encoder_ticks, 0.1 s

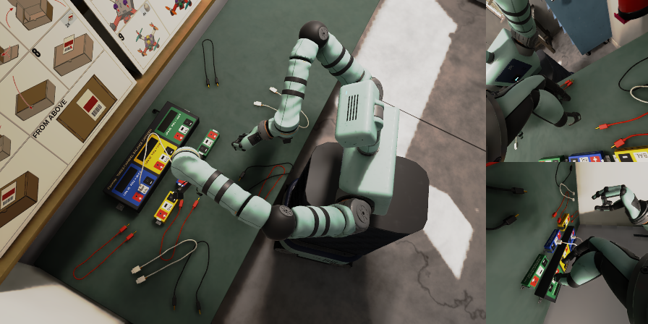R joints 144 42 -98 115 -135 74 -157, 519 43 143, 55 -33 -77, 50 86 0, 13, tips 12 21 105, 13 57 105, 5 36 62. L joints 140 57 -120 63 -98 147 -28, 565 266 178, 20 6 -98, 98 8 20, 17, tips 12 -19 104, 13 -60 105, 5 -37 62. Torso joints 119. Base. Camera 467 600 1333, 1 -38 -93, -97 -23 8
3687,2531,936,3359,516,2889,260,13,12,21,105,13,57,105,5,36,62,3647,2698,681,2765,935,3718,1727,17,12,-19,104,13,-60,105,5,-37,62,119,0,0,2048

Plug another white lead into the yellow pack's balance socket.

3687,2531,936,3359,516,2889,259,13,12,21,104,12,57,105,5,36,62,3647,2700,648,2777,884,3669,1659,17,12,-18,104,13,-60,105,5,-36,62,119,0,0,2048
